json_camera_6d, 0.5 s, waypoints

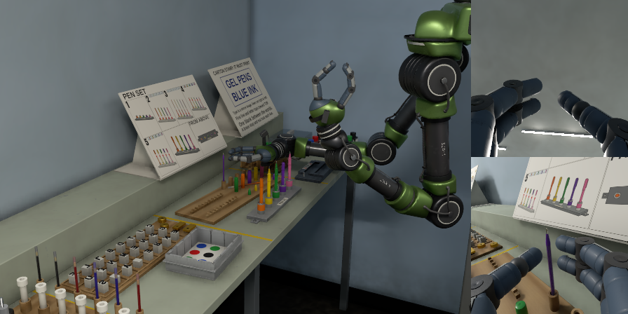R -6 -1 1897, -95 9 -29, -30 -29 91, 14, tips 0 -16 145, 12 15 146, -12 15 147. L 255 -218 1348, 18 -90 -40, -95 -26 15, 16, tips 0 17 145, 12 -16 146, -12 -16 147. Base. Camera 1545, 0 -95 -30
{"right": {"position": [-0.006, -0.001, 1.897], "rotation": [-0.003, -0.953, -0.304, -0.300, -0.289, 0.909], "gripper": 0.014, "thumb": [0.000, -0.016, 0.145], "index": [0.012, 0.015, 0.146], "middle": [-0.012, 0.015, 0.147]}, "left": {"position": [0.255, -0.218, 1.348], "rotation": [0.235, -0.358, 0.904, -0.954, -0.261, 0.145], "gripper": 0.016, "thumb": [0.000, 0.017, 0.145], "index": [0.012, -0.016, 0.146], "middle": [-0.012, -0.016, 0.147]}, "base": [0.000, 0.000, 0.000]}

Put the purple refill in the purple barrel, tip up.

{"right": {"position": [-0.009, 0.009, 1.898], "rotation": [-0.002, -0.953, -0.303, -0.301, -0.289, 0.909], "gripper": 0.014, "thumb": [0.000, -0.016, 0.145], "index": [0.012, 0.015, 0.146], "middle": [-0.012, 0.015, 0.147]}, "left": {"position": [0.255, -0.218, 1.348], "rotation": [0.235, -0.359, 0.903, -0.954, -0.262, 0.145], "gripper": 0.016, "thumb": [0.000, 0.017, 0.145], "index": [0.012, -0.016, 0.146], "middle": [-0.012, -0.016, 0.147]}, "base": [0.000, 0.000, 0.000]}
